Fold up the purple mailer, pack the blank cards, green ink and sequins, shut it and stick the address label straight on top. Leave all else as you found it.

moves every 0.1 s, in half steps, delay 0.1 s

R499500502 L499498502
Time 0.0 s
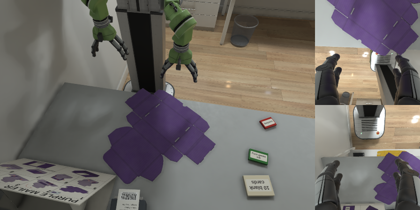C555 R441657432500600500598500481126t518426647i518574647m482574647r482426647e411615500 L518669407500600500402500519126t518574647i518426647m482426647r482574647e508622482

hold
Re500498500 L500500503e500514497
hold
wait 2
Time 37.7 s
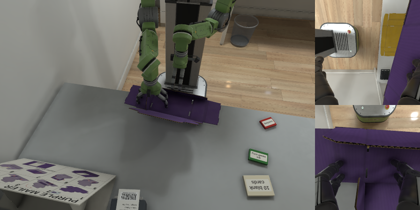C555 R487708400501600501598500479110t519437646i518562646m482570644r482434645e485642476 L522700434500600500478500402126t518601627i518400630m482397629r482602629e573657490

Ri500498502r500510502 L519502454r500500499
Rt500505501i500497502m500495501r500510502 L513504462t500499500i500501501m500501500r500499501
Rm500494501r500510502 L504502478t500494504i500510507m500510507r500491507
Rt500504501r500511502 L500502490t500498502i500503502m500503501r500497502
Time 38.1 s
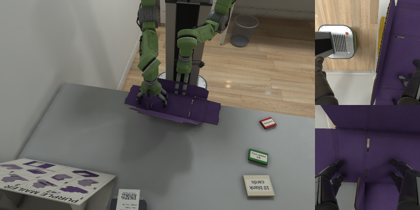C555 R487708400501600501598500480108t519438646i518562646m482564646r482436646e485642477 L526700425500600500478500402126t518601627i518400630m482398629r482602629e571656485

Rm500495501 L499502494t500494505i500504502m500503502r500495503
Rr500511503 L498502493t500495504i500503501m500503501r500497501
Ri500497502m500495502 L499502492t500494505m500504502r500496502
Rt499504501r500511503 L499502492t500496504i500504503m500509506r500495503
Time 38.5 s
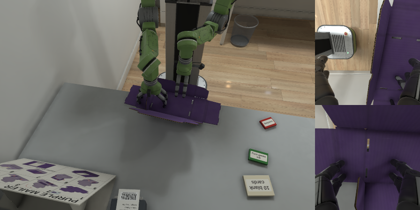C555 R487708400500600500598500480107t519439647i518562646m482562646r482438646e485642476 L526700423500600500478500402126t518595632i518406634m482404633r482596633e570656483

Rt499502501r500511502 L499502492t500496503i500504503m500504502r500495503
Ri500497501 L499502492t500495503i500506504m500508505r500491506
Rr500511502 L499502492t500495504i500507505m500507505r500494505
Rt500501500r500511502 L497502490t500491507i500506504m500505504r500494505
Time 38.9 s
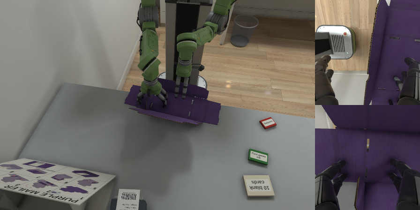C555 R487707400500600500598500480104t518441647i518561647m482561647r482439647e485642477 L525701421500600500478500402126t518588637i518412638m482412638r482588638e569656482

Rt500501500 L497502490t500495504i500505504m500505504r500494504
Rt500500499 L499502492t500494504i500506504m500506504r500492505
Rt500499500 L500502493t500496502i500506503m500507504r500492504
L499502492t500491504i500507504m500508504r500493504
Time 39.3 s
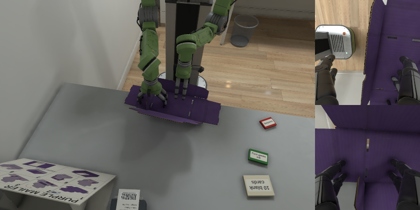C555 R487707400500600500598500480104t518441647i518561647m482561647r482439647e485642477 L525701419500600500478500402126t518581643i518418643m482418642r482582643e568655481

Rm500495500 L497502490t500497502i500506503m500507503r500493503
Rt500499499i500497500r500511501 L499502492t500494502i500505502m500506502
L499504492t500493501i500506501m500505501r500495501
Rt500499500 L499502492t500491500i500507500m500505500r500495500
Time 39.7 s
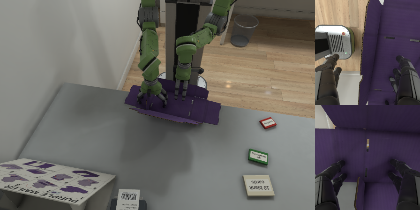C555 R487707400500600500598500480105t518440647i518561647m482560646r482439647e485642477 L524702418500600500478500402126t518575646i518426646m482427646r482573647e567655479

L499502492t500493500i500505500m500505500r500496500
Rr500511502 L499502492t500493500i500504500m500504500r500492500
Rm500496501 L499502492t500499500i500505500m500504500r500496500
L496504482t501500500m500504500r500496500
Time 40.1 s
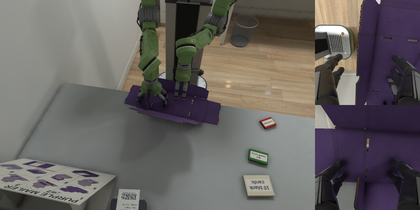C555 R487708400500600500598500480106t518439647i518561646m482560646r482439646e485643477 L524702415500600500478500402113t518563647i518434647m482434647r482565647e566655477

Rm500497502 L493508465t501500500i500504500m500504500r500497500
Rt501500500i500497502 L490510456t500498500m500503500
L491514459t500498501i500506501m500505501r500496501
Rr500510502 L492520470t500487502i500522502m500521502r500480502
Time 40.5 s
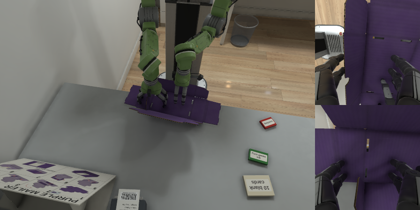C555 R487708400500600500598500480106t518439647i518561646m482560646r482439646e485643477 L523704409500600500478500402108t519562647i518438647m482438647r482561647e564653472

Rt500500499i500497501m500497501 L498528486t500499500i500502500m500503501r500499500
L501524496t500492500i500512500m500514501r500488500
L503516502t500506498i500488498m500490498r500512498
Lm500490498r500514498
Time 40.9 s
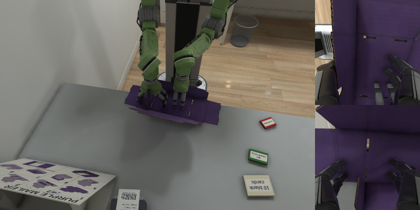C555 R487707400500600500598500480106t519439646i518561647m482560647r482440646e485642477 L521707405499600499478499402091t519556648i518449648m482446648r482550648e563653470

Rt500500501m500498501 L502514501i500487498m500488498r500516498
Rr500509503 Li500495499m500494498r500517497
Li500499500r500514498
Ri500497500
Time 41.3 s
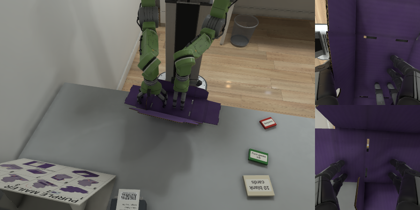C555 R487707400500600500598500480106t519439647i518561647m482560647r482440647e485643477 L521708405499600498478498402106t519561646i518438646m482435646r482561646e563653470

Rm500498500 Lt500497500m500502501r500497500
Rr500508501 L501508498t500492501i500509502m500511503r500489503
L501508496t500490501i500512502m500515503r500485503
Rm500499501 L499508494
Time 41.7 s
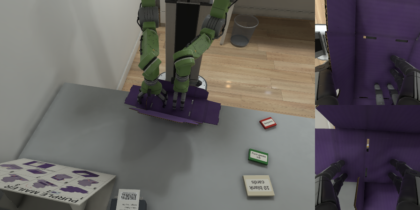C555 R487707400499600500598500480106t519439647i518561646m482560647r482440648e485643477 L521708404499600498478498402105t519560646i518439647m482436645r482564646e563653470

R500514510i500497501 L501510496
R501478506504504501500 L501512496
R503434502504508501500r500507501 L502512497
R498400499502510501500i500501500m500500499r500498500
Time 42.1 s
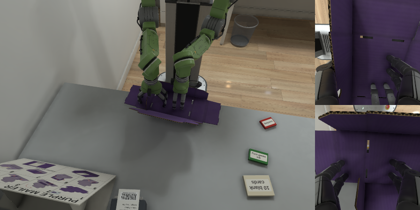C555 R487706401500600501598501478104t519439647i518559647m482560647r482445648e485642477 L521708402499600499478498402087t519551647i518448648m482445647r482556647e562652468

R493404512502510501500i500502499m500501499r500493498
R478438543503506502500
R478476541503502502500i500502500r500495499 Lm500503501
L502512504
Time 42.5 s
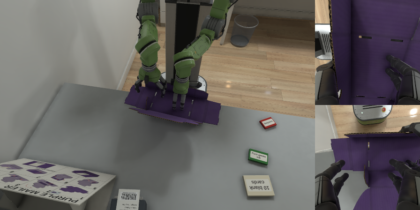C555 R485688405499600501596502472105t519439647i518560646m482560647r482442647e484638480 L521708402499600498478498402087t519551647i518448648m482446647r482554647e562652468

Lt500495500i500505499m500507500r500493500
R501500498502500501500 Li500505499
R502500501 Lm500507500r500493501
R500500503 Lt500496500i500507500m500509500r500492501
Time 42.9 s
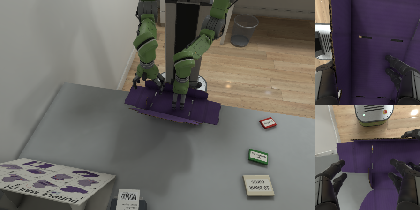C555 R484687406498600502596502472106t519439647i518561647m482560647r482439647e484638481 L521708402499600498478498402084t519549647i518449647m482446647r482554647e562652468

R500498500 L500500500500500500500i500508500m500510500r500491501
L500498500t500495500i500510500m500512501r500489501
Lt500493500i500510500m500512500r500488500
R500500503 Lt500495500i500504500m500505500r500494500
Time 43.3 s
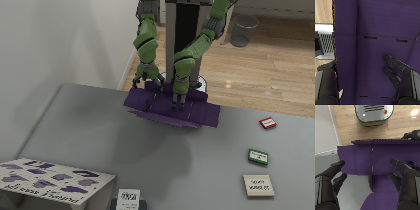C555 R484687406498600502596503472106t519439647i518561647m482560646r482439647e484638481 L521708402498600497478497402073t519545647i518456647m482454647r482548647e562653469

Lt500495499i500503499m500505499r500494499
Lt500509500i500490500m500491500r500507500
Lt500512500i500488500m500487499r500512499
Li500489500m500485499r500513499
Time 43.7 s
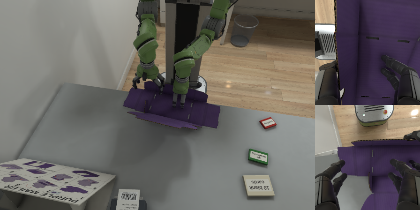C555 R484687406498600502596503472106t519439647i518561647m482560647r482439647e484638481 L521708402499600498478498402066t519541646i518459647m482458647r482543647e562652469

Lr500508499
Lm500499500
L500500503m500503501r500499501
Lm500504501r500497501
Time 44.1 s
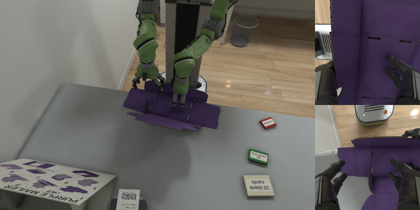C555 R484687406498600502596503472106t519439647i518561647m482560646r482439647e484638481 L521708402499600498478498402087t519551647i518449647m482444646r482555646e562652469

L507496508501504498500t500503500i500497500m500501501r500499501
L518492516504508498500t500502500i500498500r500498500
L526490522504508498500t500504500i500496500m500497500r500502500
L527492524501506498500
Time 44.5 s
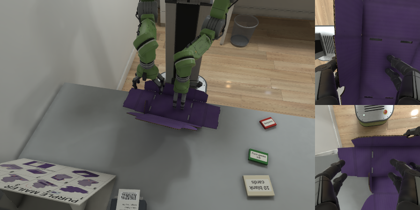C555 R484687406498600502596503472106t519439647i518561647m482560647r482439647e484638481 L523707404500600500475500403091t519553647i518447647m482446647r482553647e564653471

L526496526501502498500
L527498524503496500500t499500500i500500499m500500499
R507500490498496499500 L527502524502494501500t500505500i500495500m500495500r500506500
R514504473500490497500 L527504524500492500500
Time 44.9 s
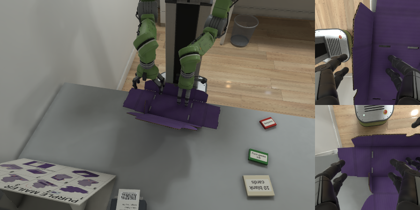C555 R484687406498600502596503472106t519439647i518561647m482560647r482439647e484638481 L528706409500600500474500403095t518556647i518444647m482444647r482555647e567655474

R516514467500488497500 L527502524501492498500
R516526472498490499500 L527502524501494498500
R510534483498494499500 L518504526500496500500
R505540494 L508502526
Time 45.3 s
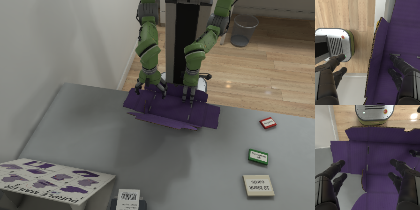C555 R487691400499600502598501479106t519439647i518561647m482560646r482439647e485637475 L534707414500600501479501402105t518560647i518440647m482440647r482561647e571656480

R500546500 L501498526
R499548504 L499498524
R498534503 L499500524
R499512502 L501502523
